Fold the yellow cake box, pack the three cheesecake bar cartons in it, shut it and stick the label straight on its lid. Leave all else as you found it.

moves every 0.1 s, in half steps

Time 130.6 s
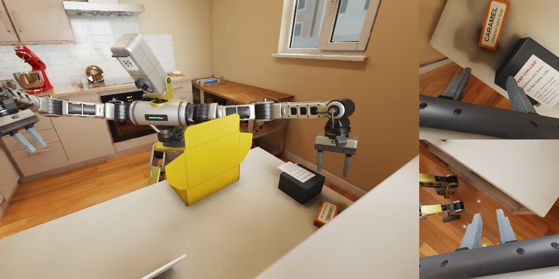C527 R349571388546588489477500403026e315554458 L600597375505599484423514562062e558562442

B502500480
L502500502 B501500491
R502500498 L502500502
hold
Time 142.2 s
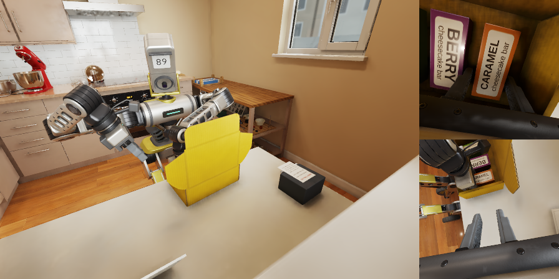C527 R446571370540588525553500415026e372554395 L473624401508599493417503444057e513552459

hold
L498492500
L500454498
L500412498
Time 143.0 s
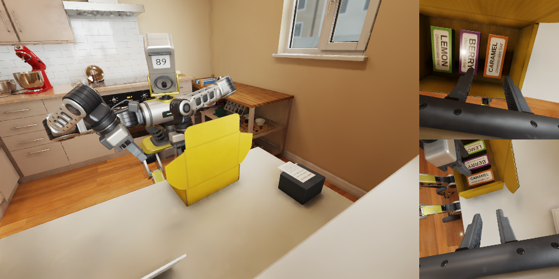C527 R446571370540588525553500415026e372554395 L476599402507599490413501451051e516540466

L598454537483568505500
L600456539483570505495
L599454541483570505500e598514594
L597456542483570505495e586522594
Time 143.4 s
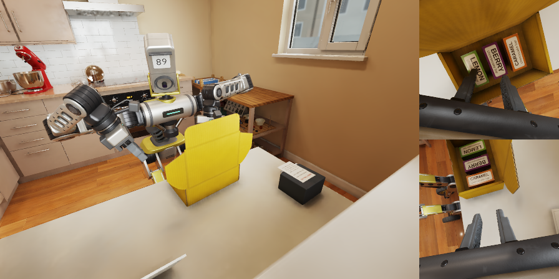C527 R446571370540588525553500415026e372554395 L500588412492596474400494506036e540541485

L597454542483570505500
R504500499 L597456544482570503495
R523500492500498500500 L597456544482572503500
R544498484500496500500 L595456542482572503495
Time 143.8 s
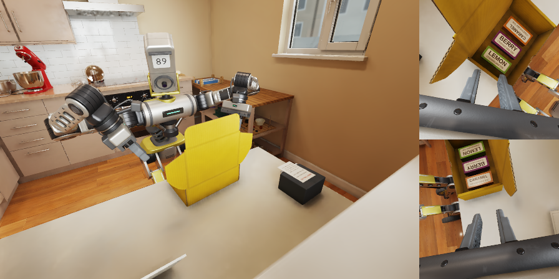C527 R448571369540588525553499415026e373554394 L518579420477592470414495550031e553548502

R555498480500496502500 L591458533483570505500
R555498480500496500500 L584462516485564505500
R553498478500496500500 L564472470490540502500
R551498481500496500500 L539484432
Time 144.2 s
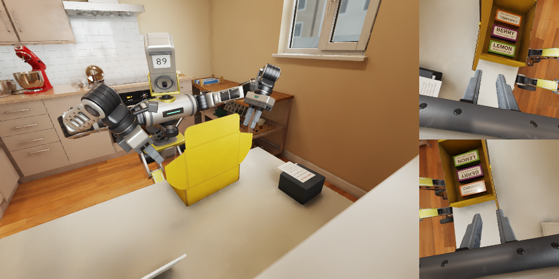C527 R461570365539588527556500417026e387551392 L537571420461588473443500582026e555552502

R532500488 L517494444500504498500
L504500477
R500498500
hold
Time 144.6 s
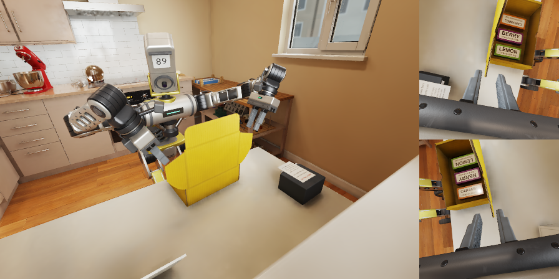C527 R464570364539588527557500418026e392551392 L538570415461588474444500583026e551551495

hold
hold
L500500500
R503510504 L495510497
R512526508 L488526492
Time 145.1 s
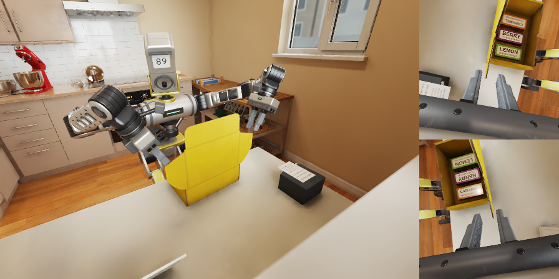C527 R464572364539588527557500418026e392551391 L538572415462588473444500583026e551551495

R518540511 L484540489
R519542513 L481544487
R519542513500500500497 L481542487500500500497
R518542511 L481542487e502512498
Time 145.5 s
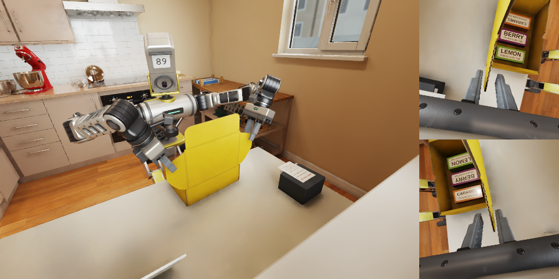C527 R469581367539588527557500418023e391555390 L534581412462588473444500583023e552555495

R514534510 L486532490
R505516505 L493516495
hold
R500500500
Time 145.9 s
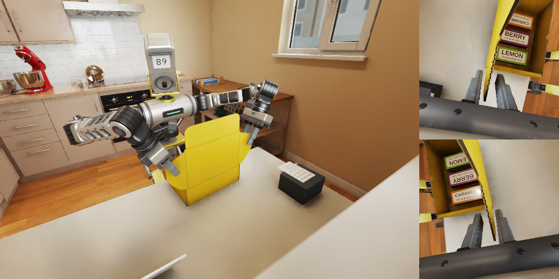C527 R470584368539588527557500418023e391557390 L533584411462588473444500583023e552556494

R500500500500500500477 L500500500500500500477
hold
hold
hold
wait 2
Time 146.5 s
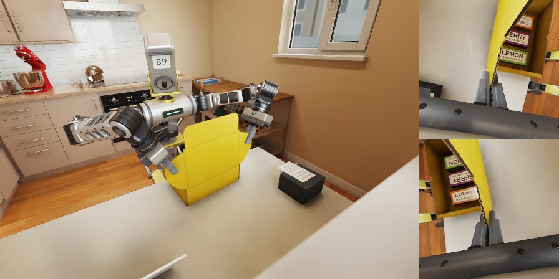C527 R470584367539588527557500418002e390557390 L533584411462588473444500583002e552556494

R498500502500526500500 L496500501500474500500
R496500503500552500500e450490507 L490500500500448500500
R497500505500562500500 L486500499500436500500
R499500504500564500500 L487500494500436500500
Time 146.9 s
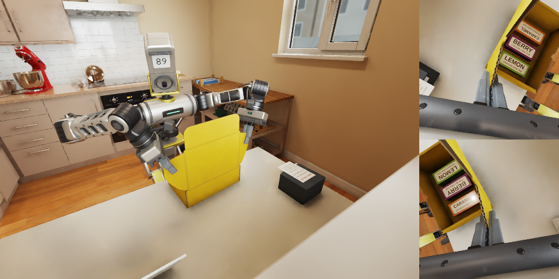C527 R469584368546588511524500403002e382556391 L531584411473588461418500557002e554555500

R503500506500564500500 L485500495500436500500
R505500505500564500500 L484500493500436500500
R507500505500564500500 L482500489500436500500
R509500505500564500500 L483500485500436500500
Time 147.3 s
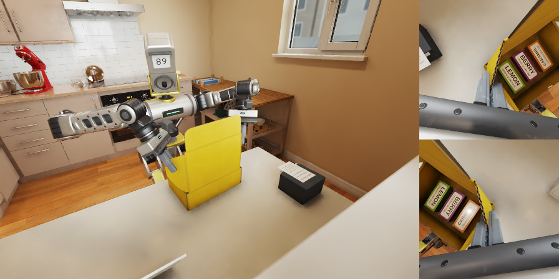C527 R470584369546588489477500403002e377553393 L527584409494588453401500513002e554550503

R511500504500562500500 L483500483500438500500
R513500504500562500500e519468507 L483500483500438498500e470460469
R514502508495562497500 L479502485493436497500e466458467
R512504510490562492500 L477506486487438494500
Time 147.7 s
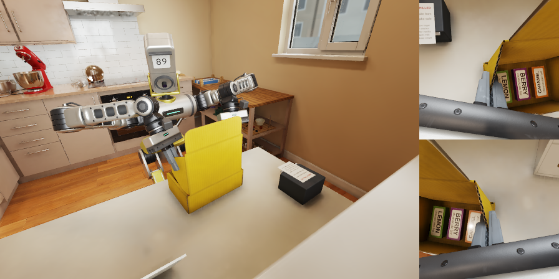C527 R472584371538586467436499424002e380548394 L523584406517587453406501467002e548542497

R508508511487558486500 L478508488482442491500
R508510509485550482500 L480510489478450490500
R501512506481532483500 L484512493478470488500
R496512503479512483500 L489514498477490486500
